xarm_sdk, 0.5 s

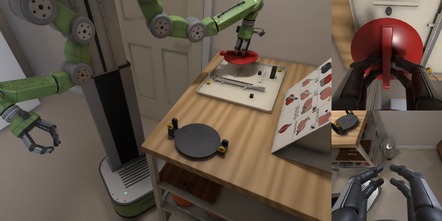R 303 -320 111, 56 43 -71, 56 -83 -6, 13, tips 18 -15 147, 18 15 147, -18 15 146, -18 -15 146. L 183 687 113, -8 -4 -100, 48 -87 0, 11, tips 19 13 146, 18 -14 146, -18 -14 146, -18 13 146. Base. Camera 968 -202 671, -69 35 -64, 50 86 -7
right.set_servo_cartesian([302.5, -320.2, 110.7, -175.4, -44.7, 30.5])
right.set_gripper_position(91)
right.move_thumb(18.4, -14.6, 146.7)
right.move_index(18.4, 14.8, 146.6)
right.move_middle(-18.4, 15.0, 146.3)
right.move_ring(-18.4, -15.0, 146.3)
left.set_servo_cartesian([183.2, 687.1, 113.1, -179.8, 5.5, 29.0])
left.set_gripper_position(75)
left.move_thumb(18.5, 13.2, 145.8)
left.move_index(18.4, -13.9, 146.0)
left.move_middle(-18.4, -13.7, 145.6)
left.move_ring(-18.4, 13.5, 145.6)
base.move(0.0, 0.0, 0.0)

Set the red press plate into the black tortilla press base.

right.set_servo_cartesian([302.5, -319.6, 110.8, -175.4, -44.8, 30.5])
right.set_gripper_position(92)
right.move_thumb(18.4, -14.8, 146.8)
right.move_index(18.4, 14.6, 146.8)
right.move_middle(-18.4, 15.4, 146.4)
right.move_ring(-18.4, -15.3, 146.4)
left.set_servo_cartesian([186.6, 682.6, 116.8, -180.1, 5.5, 27.2])
left.set_gripper_position(0)
left.move_thumb(18.5, -15.8, 128.8)
left.move_index(18.4, 27.1, 118.9)
left.move_middle(-18.4, 25.7, 119.2)
left.move_ring(-18.4, -25.5, 120.6)
base.move(-0.2, 0.0, 0.0)
